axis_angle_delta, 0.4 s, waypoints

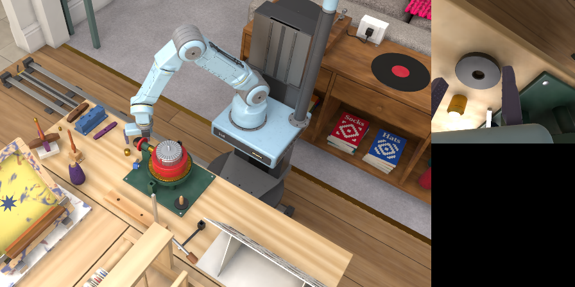R 425 -257 23, -2 0 -100, -73 69 1, 72. Base. Camera 1236 607 1423, -53 -35 -77, -58 81 4

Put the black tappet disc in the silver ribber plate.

position: 0.2 -0.2 -0.9; rotation: 0.14 -0.79 0.59 0.8
base: 0.0 -0.1 0.0
